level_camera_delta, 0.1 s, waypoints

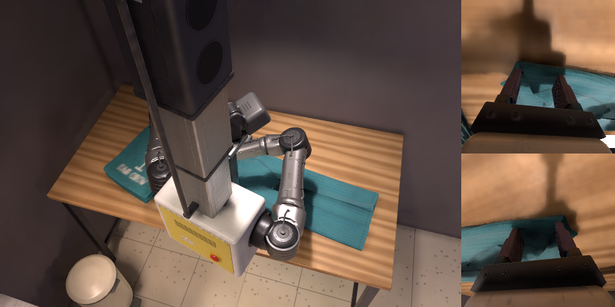R -140 1419 931, 3 100 -2, -89 3 45, 58. L -43 1419 1124, 2 100 -1, 89 -3 -45, 57. Base. Camera 1450, -5 79 61, 100 6 0

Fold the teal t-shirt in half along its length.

R500507500500500500499 L500507500 B499500500
